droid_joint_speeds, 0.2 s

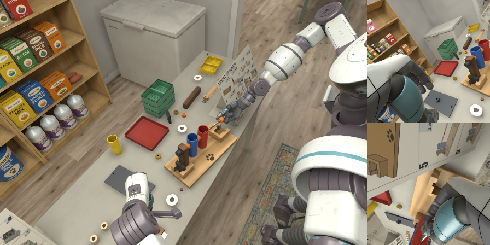R joints 116 70 -137 128 -69 1 -46, 538 -137 964, 42 90 7, 2 7 -100, 0, tips 24 44 151, 26 60 152, 9 56 78. L joints -29 78 57 122 104 -55 -19, 532 435 1151, 15 -15 -98, -77 60 -22, 47, tips 21 -24 153, 33 -91 155, 9 -92 155. Torso joints 509. Base. Camera 208 632 1907, 38 -53 -76, -85 -53 -6

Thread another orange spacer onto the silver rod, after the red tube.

[0.02, -0.01, -0.02, 0.00, 0.00, -0.01, 0.00, 1.00, -0.008, -0.054, 0.021, -0.012, 0.060, 0.026, -0.005, -0.005, 0.075, 0.00, 0.00, -0.01, -0.01, 0.01, 0.00, -0.01, 0.61, 0.000, 0.000, 0.000, 0.000, 0.000, 0.000, 0.000, 0.000, 0.000, 0.000, 0.000, 0.000, 0.00]
